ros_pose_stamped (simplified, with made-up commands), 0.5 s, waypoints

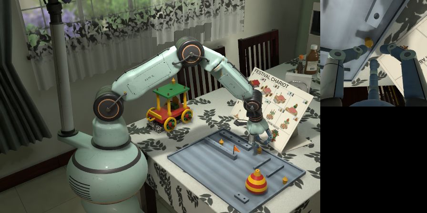R 424 -476 71, 28 -9 -95, 90 -31 30, 30, tips 0 -23 146, 20 12 147, -20 12 146. Base. Camera -853 -871 961, 71 53 -47, 57 -82 -6
pose: {position: {x: 0.4242, y: -0.4756, z: 0.0713}, orientation: {x: 0.803, y: 0.576, z: 0.090, w: 0.121}}
gripper: {position: 0.0301}
thumb: {thumb_x: 0.0000, thumb_y: -0.0231, thumb_z: 0.1464}
index: {index_x: 0.0201, index_y: 0.0115, index_z: 0.1468}
middle: {middle_x: -0.0196, middle_y: 0.0118, middle_z: 0.1461}
base: {forward: 0.0000, left: 0.0000, turn_left: 0.000}

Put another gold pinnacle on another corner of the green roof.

pose: {position: {x: 0.4216, y: -0.4741, z: 0.0315}, orientation: {x: 0.803, y: 0.576, z: 0.090, w: 0.121}}
gripper: {position: 0.0300}
thumb: {thumb_x: 0.0000, thumb_y: -0.0236, thumb_z: 0.1465}
index: {index_x: 0.0200, index_y: 0.0114, index_z: 0.1468}
middle: {middle_x: -0.0200, middle_y: 0.0117, middle_z: 0.1461}
